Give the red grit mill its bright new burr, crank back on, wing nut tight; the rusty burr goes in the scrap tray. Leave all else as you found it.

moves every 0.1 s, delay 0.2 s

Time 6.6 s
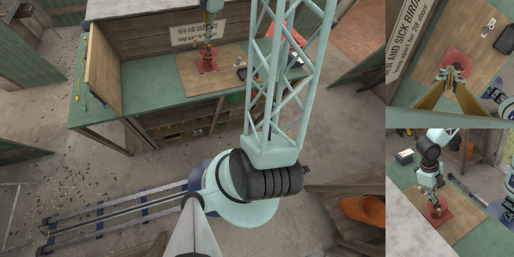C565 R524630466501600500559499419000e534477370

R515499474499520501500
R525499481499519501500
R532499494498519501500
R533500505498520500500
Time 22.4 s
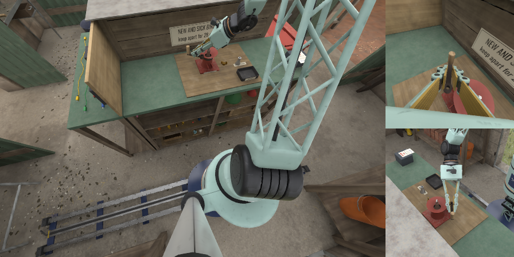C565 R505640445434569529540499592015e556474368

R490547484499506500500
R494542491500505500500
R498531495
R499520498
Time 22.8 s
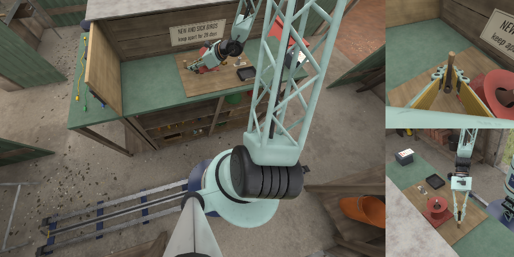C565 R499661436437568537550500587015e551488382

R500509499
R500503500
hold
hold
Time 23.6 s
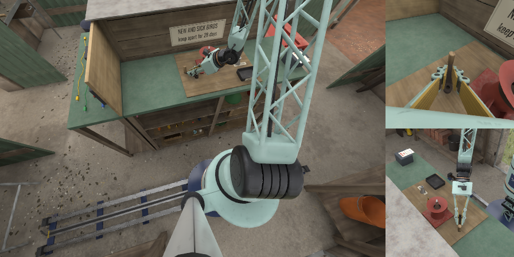C565 R499667436437568537550500587017e551493386

hold
hold
R502493499
R504481498
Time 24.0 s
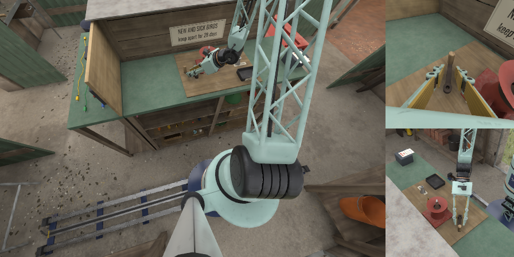C565 R499667436437568537550500586036e551492386

R510467496499502500500
R516459496499505499500
R522455498499507499500
R525455502499507499500
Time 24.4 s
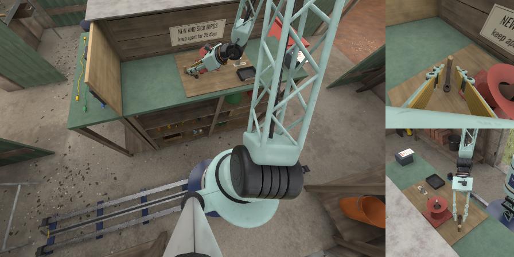C565 R502657435438569538552500585036e552486380

R527457507499507499503
R529458512499507499500
R531462517500508499500
R532465522500508500500
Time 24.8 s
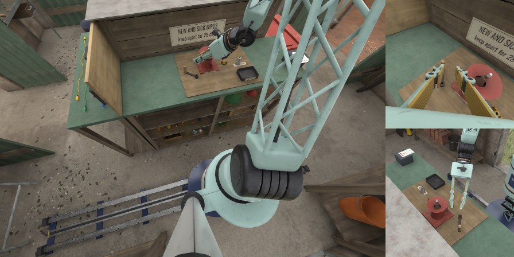C565 R512638436443570544561500579040e556469363

R532472528500508500500
R532483533499508499500
R524501536500508499500
R511522533500508499503
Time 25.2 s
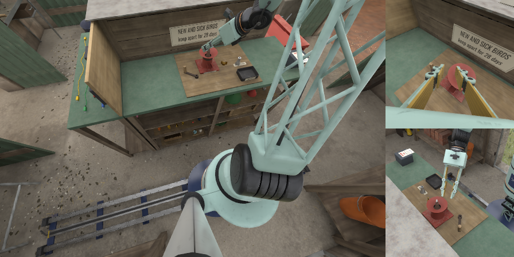C565 R526625446449571549569501572039e560461351

R500535526501507499500
R495535516501506499500
R496527507
R498522503
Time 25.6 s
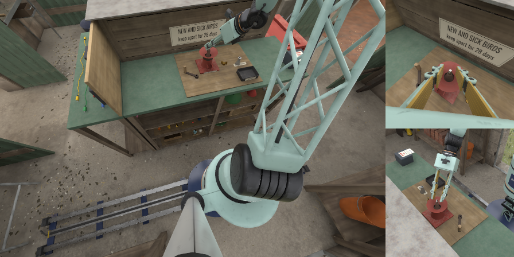C565 R530634458454572552576502565042e562467359

R499515501
R499507499
hold
hold
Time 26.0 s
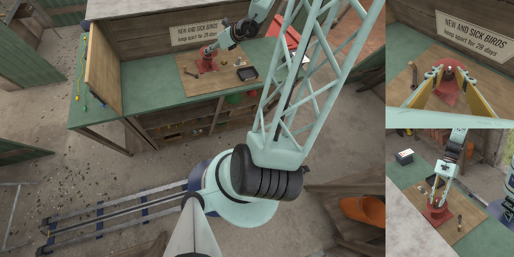C565 R530642459455571554577501564042e561473367

hold
R500500500500500499492
R499500500500500500460
R499500500500500500460
R500500500500500500467
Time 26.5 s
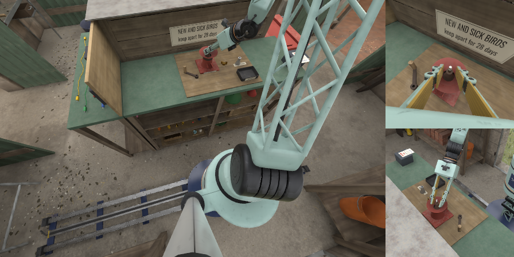C565 R529642459456572554577500564042e561473367

hold
R500498500
R500489500
R500477500
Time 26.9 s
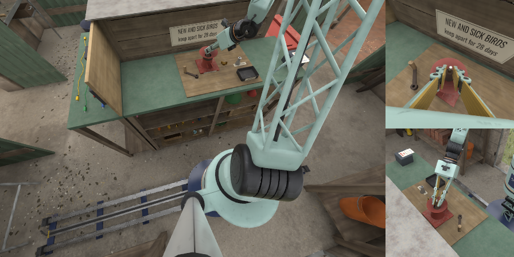C565 R529642459456572554577500564021e560473367

R500467499
R500462500
R500460500
R502459499
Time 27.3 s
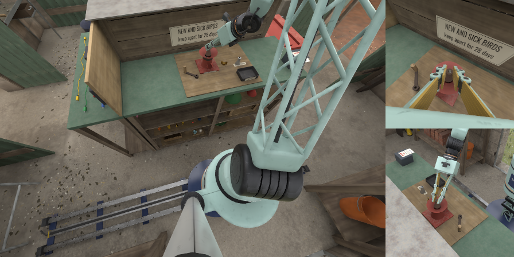C565 R529634459456572554577500563021e560468360

R513463495501502500500
R528469490501504500500
R542484486500505501500
R549502483500506501500
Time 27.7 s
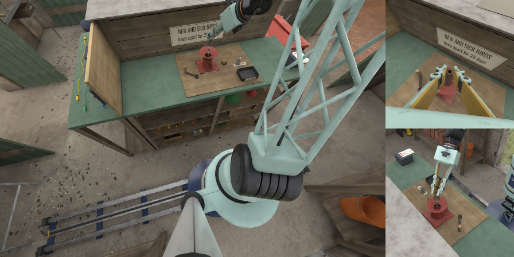C565 R533616458457572555578500562021e560457344

R552515484500507500500
R552519482500508500500
R550521483499508499500
R550524483499508499500
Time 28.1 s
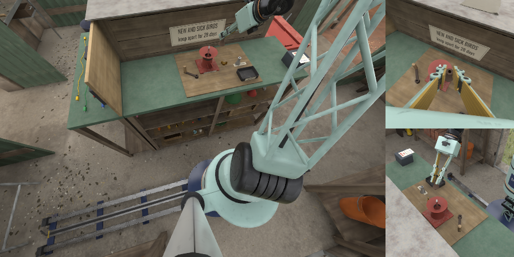C565 R550616451460571558583500556021e568456341

R549526483499508499500
R548526483499508499500
R547528483499508499500
R546529484499508499500
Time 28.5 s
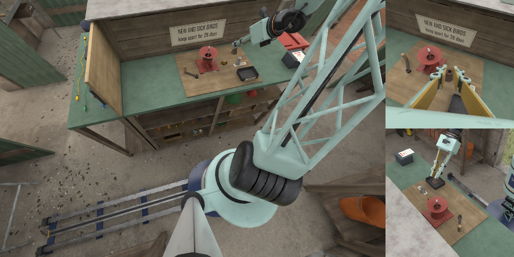C565 R571625444467571563588501547021e580460343

R545532485499508499500
R542533485499507498500
R531532489499506498500
R519527493499504499500
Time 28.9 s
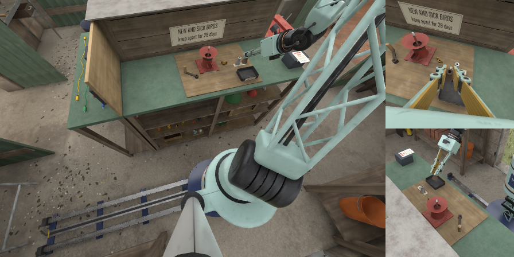C565 R590637437473571565593501537021e594466347

R508516498
hold
hold
hold
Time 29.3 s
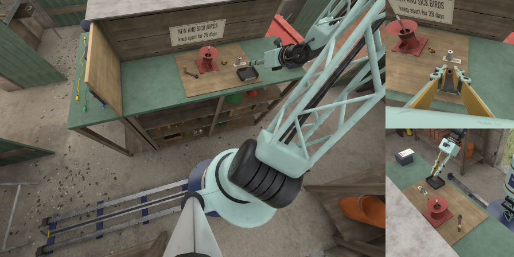C565 R600649433477571567595500532021e603474352

R499510500
R500519500
R500522501
R500518499
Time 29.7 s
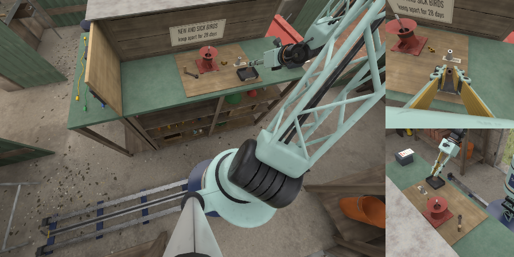C565 R600649433478572566595500532021e603474353

R500513499
R500511500
hold
hold
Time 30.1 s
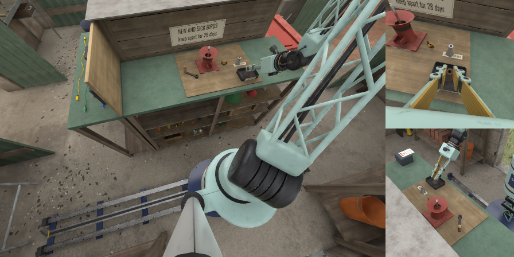C565 R600658433478571566595500532021e607481359

R500502500499500500523
hold
hold
hold
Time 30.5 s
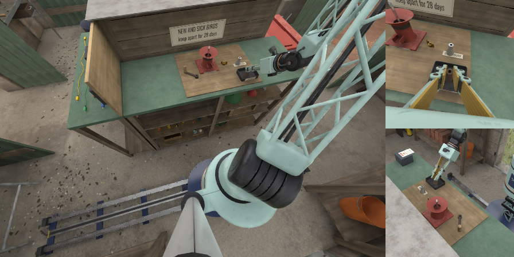C565 R600659434477572566595501532022e608482360

hold
hold
R500498500
R498488503
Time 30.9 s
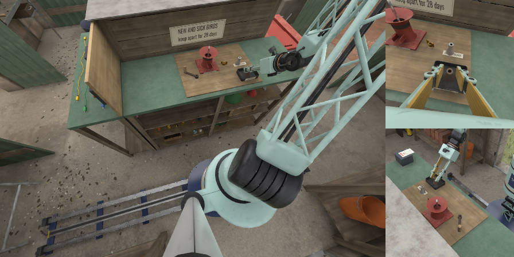C565 R600659433478572566595501532044e607482360

R495478510501499500500
R489477525501497500503
R485485540500496500504
R481493549500496500500
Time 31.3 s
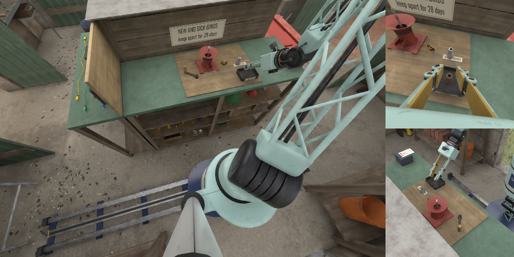C565 R598652439476571566594500533044e603478358

R481496547501496500500
R485502539502497500500
R489507527502498500500
R494506513
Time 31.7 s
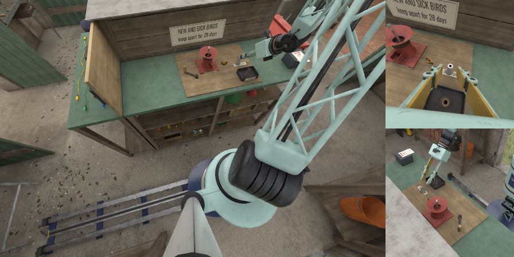C565 R591650456473572564592500539048e596479362

R499503504
R501500500
hold
R500502500
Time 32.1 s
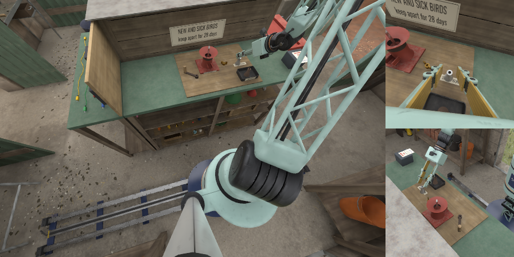C565 R589652461472571565592500540048e595482367

R500508503
R499515506
R498518507
R499515504
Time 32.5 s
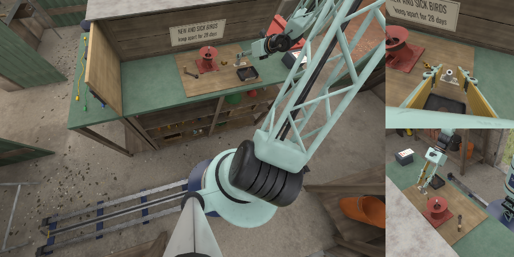C565 R589654462472571565592500540048e595484368

R499510501500500500500
hold
hold
hold
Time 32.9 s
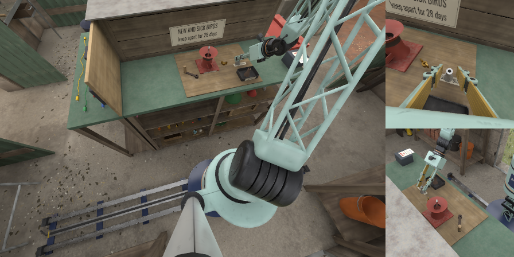C565 R588660463472571565592500540048e596489372

R500500501500500500488
R499500501500500500460
R499500500500500500460
R499500500500500500460
R500500500500500500468
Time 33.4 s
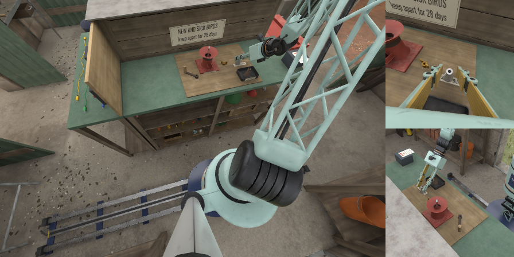C565 R588660463472571565592500540045e596489372

R500500500
hold
R500498500
R496486500
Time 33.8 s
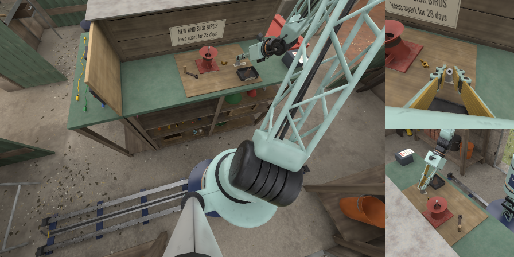C565 R588660463472571565592500540021e596489372

R490473499500498500500
R478463497499496500500
R468461497500495500500
R461462497500494500500
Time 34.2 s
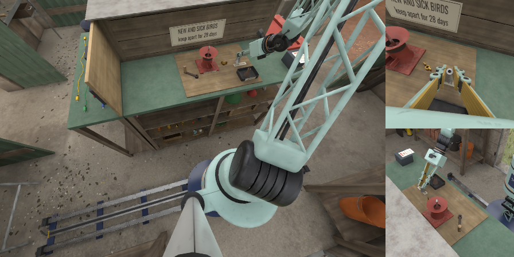C565 R585652463471571564591500541021e594485369

R458464497500493500500
R456467497500493501500
R455468496500493501500
R454469496501493501500
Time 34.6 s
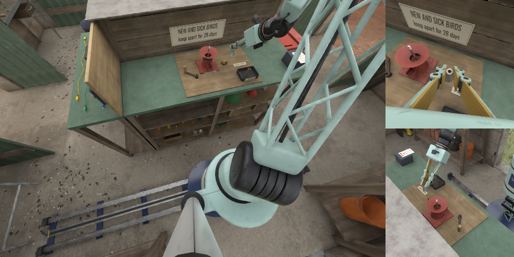C565 R569637462467571562588499548021e581472360

R454470496500493501500
R453471496500493502500
R453473496500492502500
R452481497501493501500
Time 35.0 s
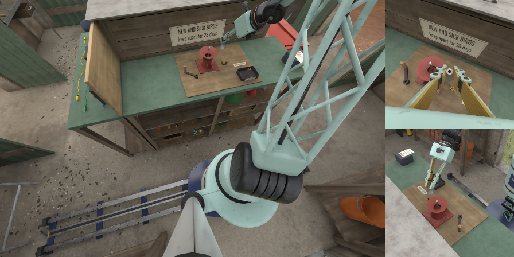C565 R550624460462572558583499556021e569464353

R456490497501494501500
R471502498501496501500
R488510499
R498509500500499502500
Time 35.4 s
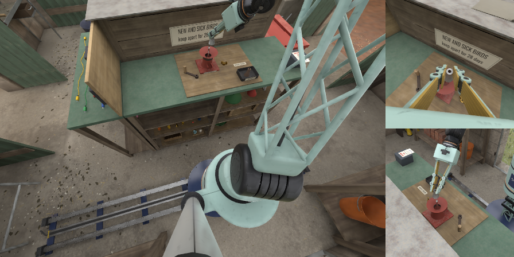C565 R531617459457571555578499562021e559459348

R501505500
hold
hold
R499505500
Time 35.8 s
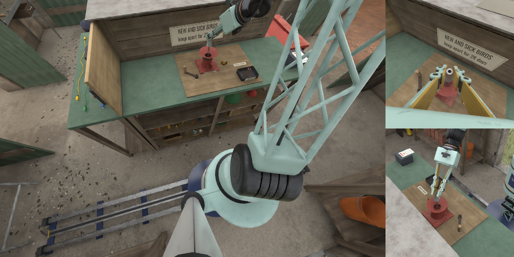C565 R529620459455571555577500563021e559461351

R499510500
R499518501
R500523500
R500528500
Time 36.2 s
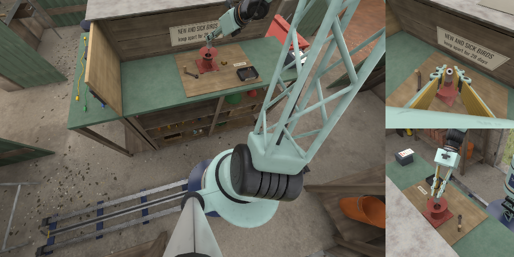C565 R529625459455571555577500563021e559463354

R501530500
R501528500
R500525500
R500518499
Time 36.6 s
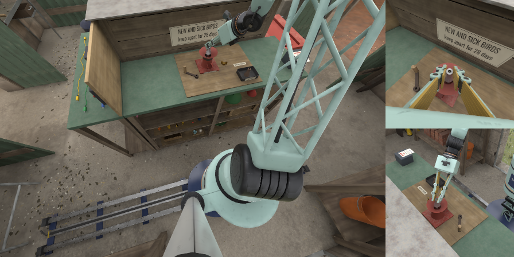C565 R529637459455570555577500563021e560470363

R500513499
R500506500
hold
R500501500
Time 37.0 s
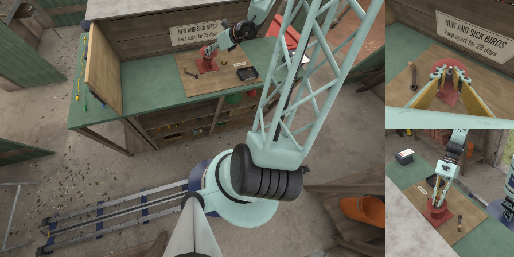C565 R529642459455570555577500563021e561474367

hold
R500501500500500500521
hold
hold
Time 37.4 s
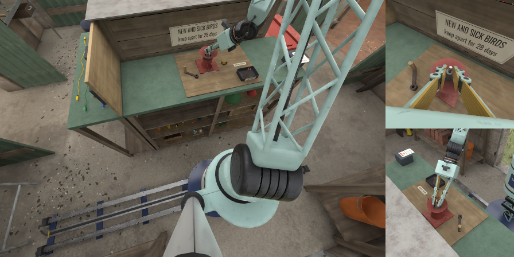C565 R529642459455571555577500563021e561474367

hold
R500499500
R500494500
R500487498
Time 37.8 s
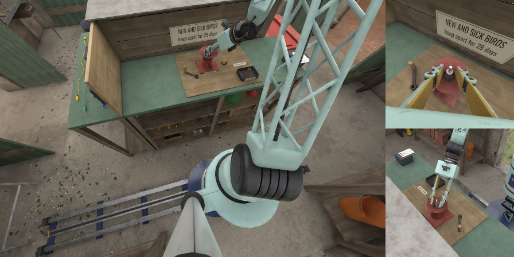C565 R529642459455571555577500564042e561474367

R504473491500498500500
R506463483500496500500
R500462473500493500500
R490472466499492500497
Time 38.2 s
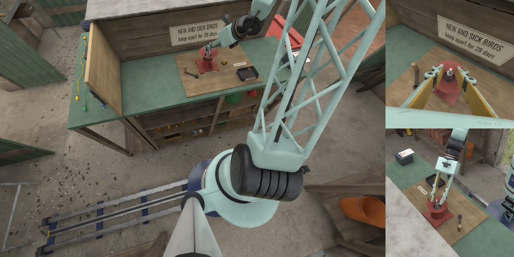C565 R530635457454570554576500565043e561470363

R478494464499491500500
R470513464499491500496
R466528471499491501500
R465535476499491501500
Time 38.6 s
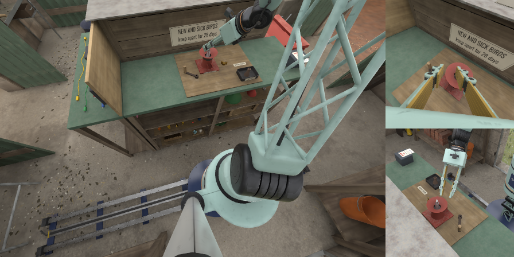C565 R523628442449571549568499573039e559461351

R468540483499491501500
R470544488499490501500
R474546494499491501500
R476546499499491500500
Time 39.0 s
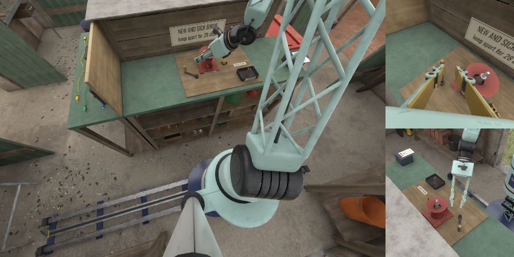C565 R511641434444571543560499580039e555467360

R481540502500493500500
R489528503500496500500
R495515502
hold
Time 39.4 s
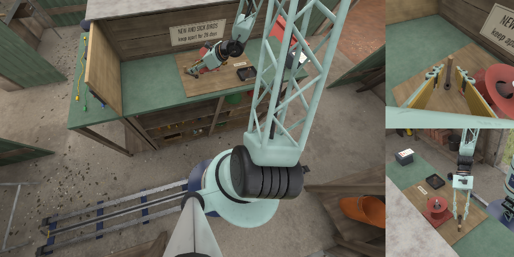C565 R501660434439571536551500586039e551485379

hold
hold
R495511503
R492519504
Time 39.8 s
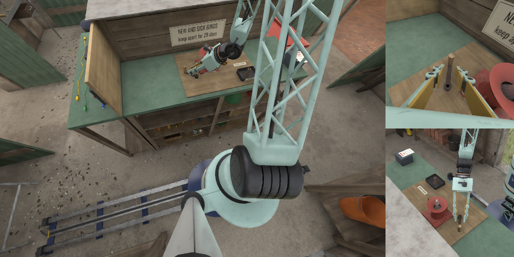C565 R501661434439571536550500586039e551486380

R493517504
hold
hold
R500501500500500500500
